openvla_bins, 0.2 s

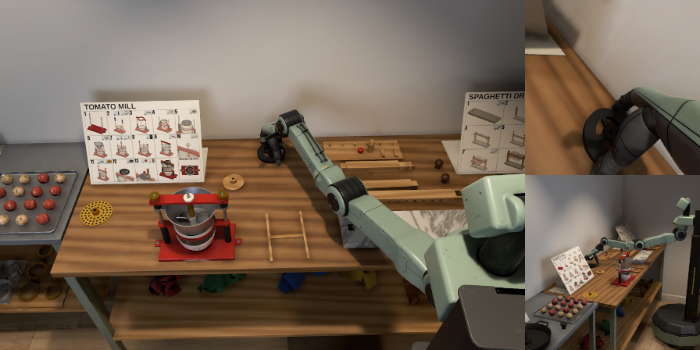R 35 -96 1673, 1 69 72, -37 -67 65, 115, tips 19 -12 148, 31 125 149, 8 126 150, -13 48 80. Base. Camera 1948, -2 -70 -72

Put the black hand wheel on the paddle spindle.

128 128 128 128 128 128 223 128 133 127 128 123 128 128 122 128 128 128 128 128 128 128
